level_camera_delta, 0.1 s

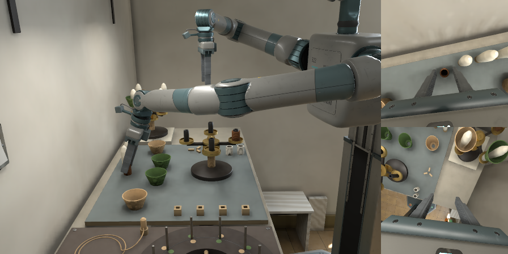R 60 270 1457, 0 100 0, -14 0 99, 70. L -248 513 1121, -34 94 3, 9 1 100, 53. Base. Camera 564, -1 31 95, 100 3 0

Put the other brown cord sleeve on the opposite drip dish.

R500500500 L500507500 B500500500
